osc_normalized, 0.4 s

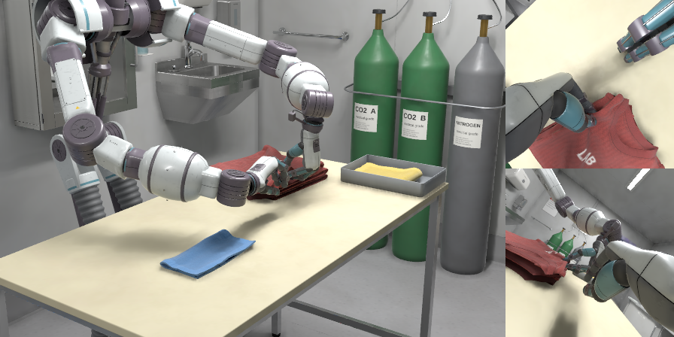R 750 -42 90, 0 74 -68, 0 68 74, 7, tips 21 44 153, 30 72 155, 6 72 155. L 681 114 81, -77 1 -64, -64 0 77, 0, tips 22 -45 154, 30 -64 155, 6 -62 154. Base. Camera 1875 -1728 764, -56 78 -29, 81 58 0

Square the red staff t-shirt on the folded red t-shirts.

[0.000, 0.000, 0.000, 0.000, 0.000, 0.000, 0.88, 0.000, 0.000, 0.000, 0.000, 0.000, 0.000, 0.000, 0.000, 0.000, -0.026, -0.004, 0.038, -0.005, 0.005, -0.010, 0.56, -0.007, 0.179, 0.035, 0.006, -0.180, 0.019, -0.005, -0.137, 0.016, 0.000, 0.000, 0.000]
